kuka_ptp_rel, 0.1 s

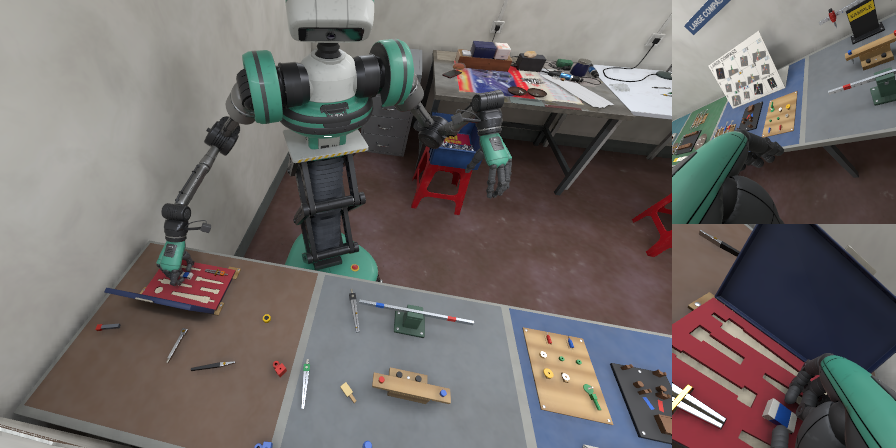R joints -34 26 38 101 39 -46 3, 268 -567 792, 1 2 -100, 87 -50 0, 13, tips 17 27 107, 17 67 107, 6 43 74, -10 40 66, -21 39 59. L joints 6 38 23 132 45 -102 11, 397 358 1086, 1 0 -100, -100 0 -1, 96, tips 15 12 123, 21 -106 124, 4 -106 125, -13 -107 122, -28 -104 102. Torso joints 342. Base. Camera 922 -274 1659, -63 22 -74, 30 95 2

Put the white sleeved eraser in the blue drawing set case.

R: PTP_REL {A1 -0.27, A2 0.14, A3 0.43, A4 0.66, A5 0.16, A6 -0.58, A7 0.22}
R: GRIP(13.5)
L: PTP_REL {A1 -0.03, A2 -0.01, A3 0.05, A4 0.01, A5 0.02, A6 0.00, A7 -0.03}
